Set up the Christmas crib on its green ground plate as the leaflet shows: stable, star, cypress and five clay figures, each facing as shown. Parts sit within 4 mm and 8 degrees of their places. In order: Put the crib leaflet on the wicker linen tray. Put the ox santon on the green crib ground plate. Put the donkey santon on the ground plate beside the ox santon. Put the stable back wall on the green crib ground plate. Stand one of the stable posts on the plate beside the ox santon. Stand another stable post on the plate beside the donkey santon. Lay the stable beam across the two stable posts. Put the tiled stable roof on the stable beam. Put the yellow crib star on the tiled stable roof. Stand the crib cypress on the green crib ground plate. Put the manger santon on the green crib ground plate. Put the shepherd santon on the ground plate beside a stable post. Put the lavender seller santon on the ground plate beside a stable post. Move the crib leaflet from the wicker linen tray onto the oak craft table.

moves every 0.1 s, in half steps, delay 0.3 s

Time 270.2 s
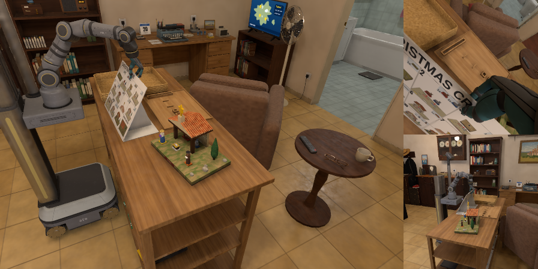C536 R410632553455587480577549540000t512532604i517544606m502545605e336581566

Rt500492499i500509500m500508500
Rt501486500i500514500m500513501
Rt501483500i500517500m501517501
Rt501489500m502512500
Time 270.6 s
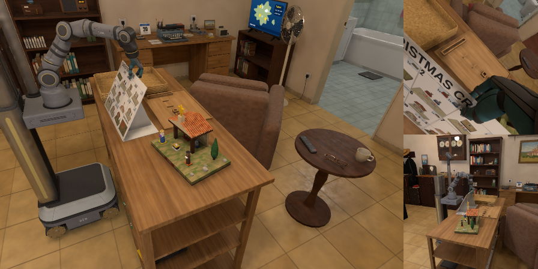C536 R410632553455587480577549540005t511530604i517547605m501548605e336581566

hold
hold
hold
hold
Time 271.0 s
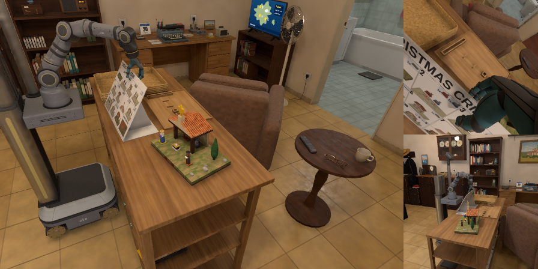C536 R410632553455587480577549540037t512514604i517564606m503564605e336581566

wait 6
R506482504t500494501i500505500m500506501
R515462509500500498500t500489501i500511500m500511501
R523434511503500490500t500486500i500514500m500514500
R527414508509500481500
R518404495514500471500
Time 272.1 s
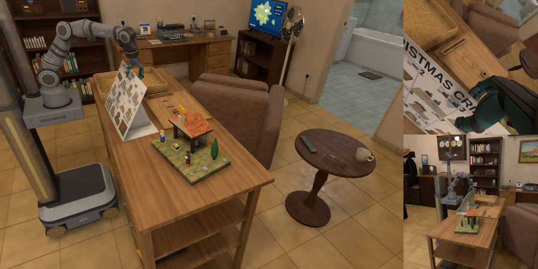C536 R410632553455587480577549540042t512512604i517566606m503567605e336581566

R505406480520502463500
R486416461521502459500
R471430450523502456500
R462446442521500459500
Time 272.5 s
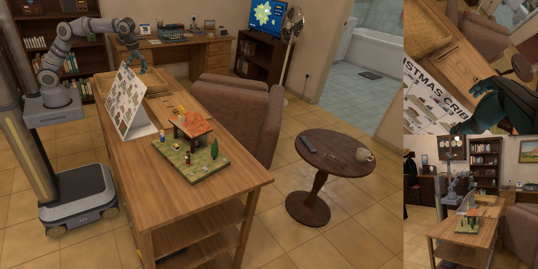C536 R414620554462591483581541542068t512499605i518580606m503580605e336581564

R458460442518500465500
R463472448514500471500
R467480458511502477500
R478488473
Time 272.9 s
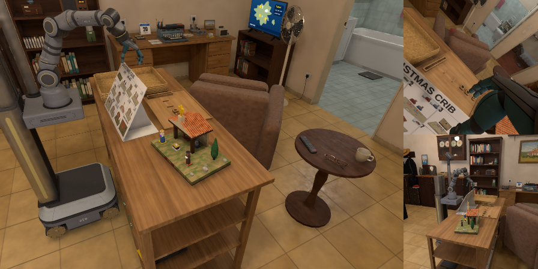C536 R411609548484599495588517545069t512498604i518580606m503580605e324574559

hold
R498498494502500498500
hold
hold
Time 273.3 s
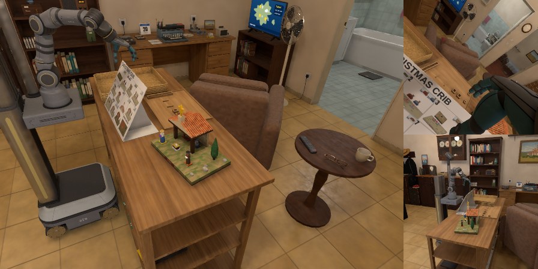C536 R406605541498600502589501545069t512498604i518580606m503580605e314571554

hold
hold
hold
hold
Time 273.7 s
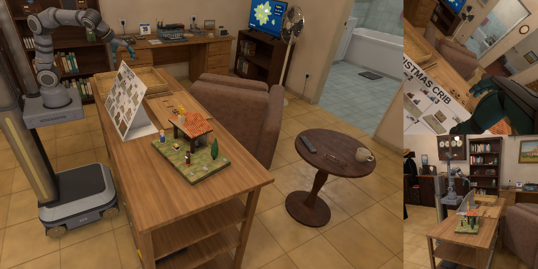C536 R406605540499600503589499545069t512498604i518580606m503580605e313571554

hold
hold
hold
hold
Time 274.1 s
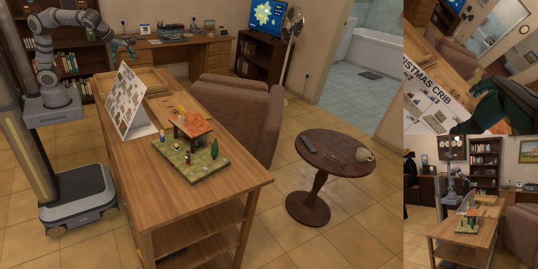C536 R406605540499600503589500545069t512498604i518580606m503580605e313571554

hold
hold
hold
hold
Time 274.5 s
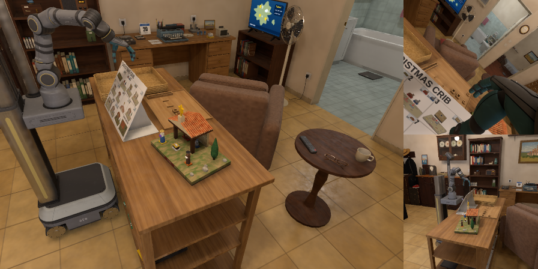C536 R406605540499600503589500545069t512498604i518580606m503580605e313571554

done
